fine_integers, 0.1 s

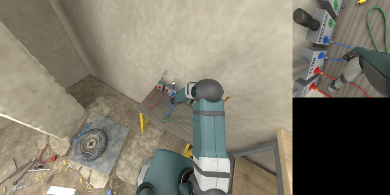R 630 262 103, 62 66 -42, -2 -52 -85, 66, tips 15 -9 124, 15 101 125, 6 44 74. Base. Camera 7 207 856, 55 28 -79, 45 -89 0
63042,26218,10255,-20317,4201,-6944,6647,1519,-927,12377,1514,10081,12530,624,4359,7409,0,0,0

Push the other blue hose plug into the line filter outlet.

62414,23529,11955,-21102,2190,-6950,4907,1518,401,12275,1522,9017,12480,622,4361,7421,-17,3,3
